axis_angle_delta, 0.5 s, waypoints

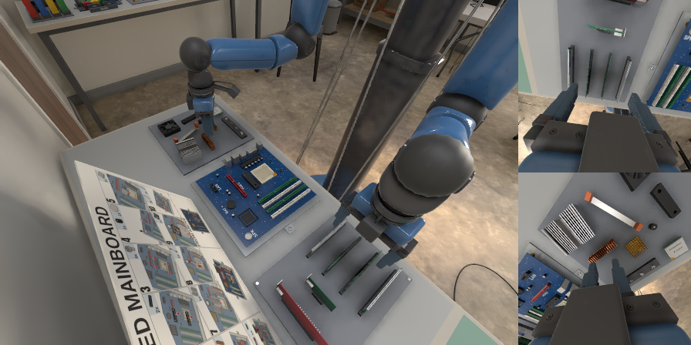R 438 -258 68, 0 1 -100, -54 -84 -1, 28. L 399 262 126, 0 0 -100, 0 -100 0, 94. Base. Camera 675 271 556, -40 -47 -78, -78 62 3

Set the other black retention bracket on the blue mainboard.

right position: 0.1 -12.4 0.0; rotation: -0.01 0.00 1.00 33.5
left position: 0.0 0.0 0.0
base: 0.0 0.0 0.0
